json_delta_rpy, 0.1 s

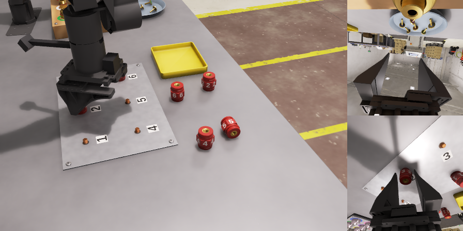R 265 -185 24, 0 0 -100, 33 95 0, 43. L 358 296 106, 89 -6 -46, 10 99 7, 75. Camera 395 -759 435, 8 78 -63, 99 -12 -2

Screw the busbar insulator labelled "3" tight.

{"right": {"position": {"x": 1.1, "y": -0.1, "z": 0.2}, "rotation": {"roll": 0.1, "pitch": -0.2, "yaw": 12.6}}}
